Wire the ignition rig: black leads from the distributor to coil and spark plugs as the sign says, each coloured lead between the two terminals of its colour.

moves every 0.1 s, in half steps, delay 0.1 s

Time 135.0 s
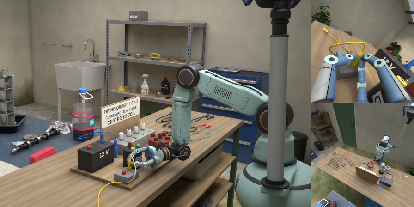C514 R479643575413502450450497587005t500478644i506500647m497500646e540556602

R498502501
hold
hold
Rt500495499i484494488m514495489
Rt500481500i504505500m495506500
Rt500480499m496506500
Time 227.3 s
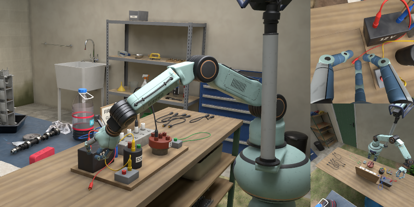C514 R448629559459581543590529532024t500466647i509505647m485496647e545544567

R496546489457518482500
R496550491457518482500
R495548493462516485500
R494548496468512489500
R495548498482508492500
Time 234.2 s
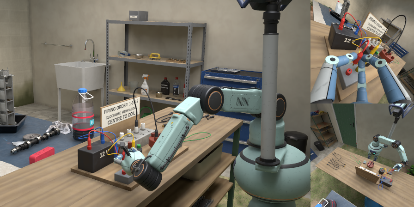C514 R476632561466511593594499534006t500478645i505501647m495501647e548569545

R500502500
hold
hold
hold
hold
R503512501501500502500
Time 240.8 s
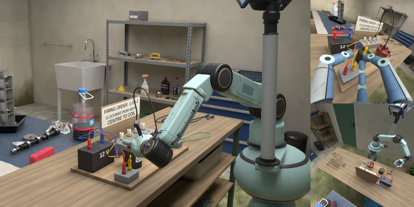C514 R486612560469522592594524526020t500467647i509505647m491505647e555548546

R515418565471532531500
R519434572473534530500
R521446576475536529500
R520454580477538528500
R520464580478538526500
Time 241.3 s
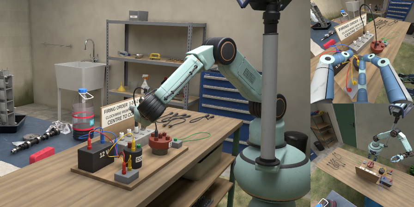C514 R491593579488541591584553487020t500467647i509505647m491505647e560526563

R521472577482540524500
R521476577482542526500
R519482576484542525500
R518484574486542525500
R517484573486542525500
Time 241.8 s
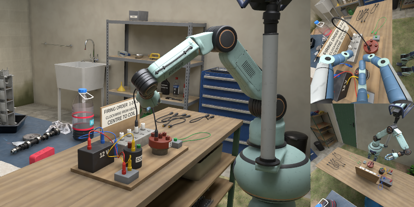C514 R498587600510556582556565449020t500467647i509505647m491505647e563515578

R519486570488542524500
R519486572490544525500
R518486568490544525500
R517486566490544525500
R517486566492546524500
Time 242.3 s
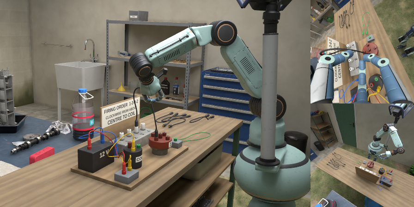C514 R504584619526569568514567427020t500467647i509505647m491505647e566510592

R517486566494546524500
R519486566494544524500
R519488566494546524500
R519486566496546523500
R517488566498546522500
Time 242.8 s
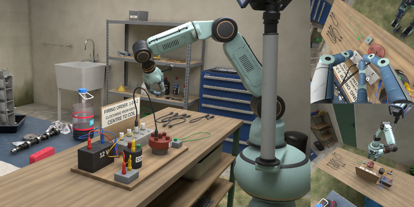C514 R510580637535579550466560428020t500467647i509505647m491505647e570507603

R517488566498546522500
R519486566498546522500
R521486565497546520500
R519488566500546522500
R520488567500548522500
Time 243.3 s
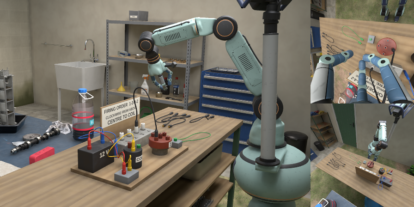C514 R515577654535588532427547451020t500467647i509505647m491505647e574505612

R520486567501546519500
R520486569501546519500
R520488569502548521500
R521486571502548521500
R523486570501546519500
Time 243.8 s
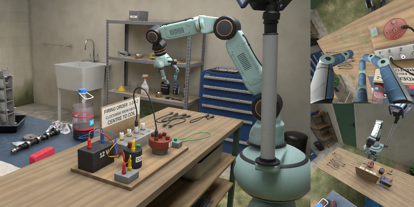C514 R520574673529594517405530491020t500467647i509505647m491505647e578505621

R524488572501548519500
R523486575503548518500
R523486577503546518500
R525486580503548520500
R529484585503548520500
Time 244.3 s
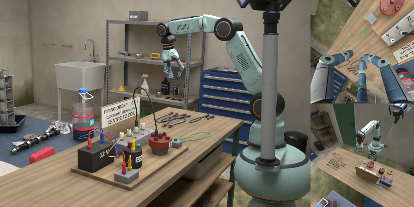C514 R527570693517598508407513535020t500467647i509505647m491505647e582507631

R530484587503546520500
R528484590505546519500
R527484586505542519500
R526486578505536518500
R520488563505528513500
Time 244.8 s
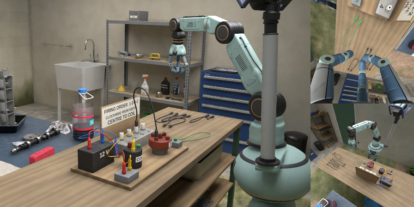C514 R534565716501600507429496570020t500467647i509505647m491505647e585510642

R514492548504520509500
R508496525502510506500
hold
hold
hold
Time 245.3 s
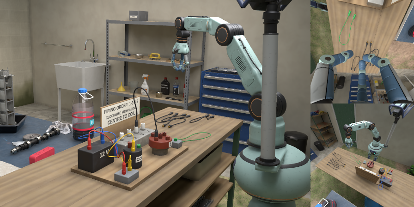C514 R537564725496599510439490579020t500467647i509505647m491505647e587513648

B500499500
B500497500
B500493500
B500490500
B500486500
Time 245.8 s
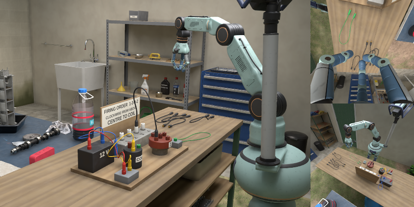C514 R537564726496599510439490579020t500467647i509505647m491505647e588513649

B500483500
B500480500
B500477501
B500473501
B500471500
